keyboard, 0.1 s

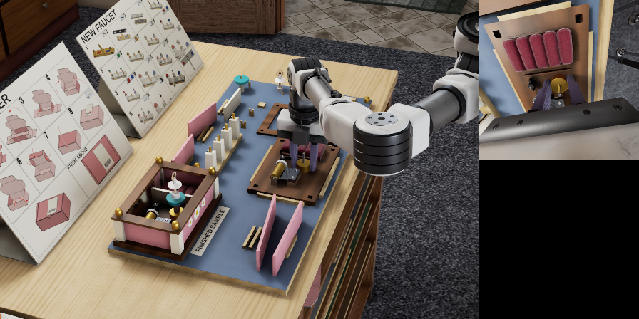R 117 1016 1436, 0 100 0, 96 0 -28, 31. Base. Camera 1060, -1 57 82, 100 2 0

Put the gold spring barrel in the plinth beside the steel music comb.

> z10
